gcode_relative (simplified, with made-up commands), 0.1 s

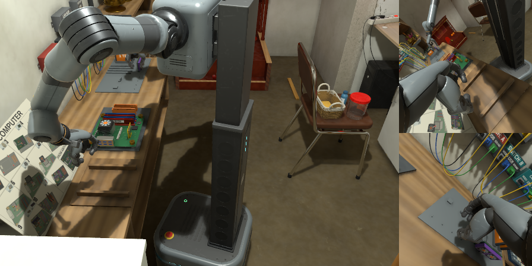R 497 -385 109, 6 -4 -100, 94 34 4, 31, tips 17 23 124, 26 71 125, 6 71 124, -13 40 66. L 287 381 156, 0 0 -100, 1 100 0, 16, tips 17 -24 108, 26 -69 109, 6 -44 75, -13 -40 66. Base. Camera -325 1048 872, 25 -76 -60, -95 -31 0

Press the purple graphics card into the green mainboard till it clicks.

T1 G91 G1 X9.3 Y-21.7 Z0.5 A0.4 B0.1 C-0.1 S31.0
T2 G91 G1 X0.0 Y0.0 Z0.0 A0.0 B0.0 C0.0 S16.3
